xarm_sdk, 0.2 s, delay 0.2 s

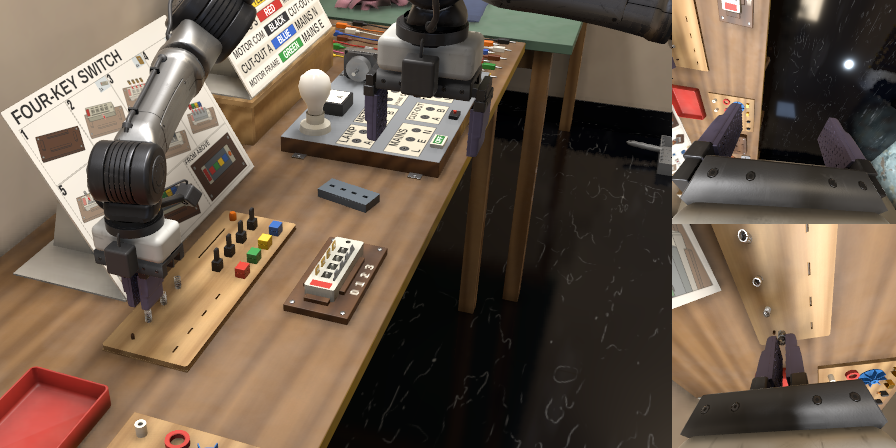R 524 -378 880, 0 0 -100, 0 100 0, 8. L 477 -39 1141, 0 0 -100, 0 100 0, 94. Base. Camera 1263 150 1528, -80 -29 -53, -35 94 0
right.set_servo_cartesian([524.0, -377.8, 879.9, -179.8, -0.1, -179.8])
right.set_gripper_position(76)
left.set_servo_cartesian([477.0, -39.3, 1141.3, -180.0, 0.0, -180.0])
left.set_gripper_position(850)
base.move(0.0, 0.0, 0.0)

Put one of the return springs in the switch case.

right.set_servo_cartesian([454.6, -324.5, 881.3, -179.9, -0.3, -179.9])
right.set_gripper_position(0)
left.set_servo_cartesian([476.8, -39.2, 1141.2, -180.0, 0.0, -180.0])
base.move(-0.1, 0.0, 0.0)
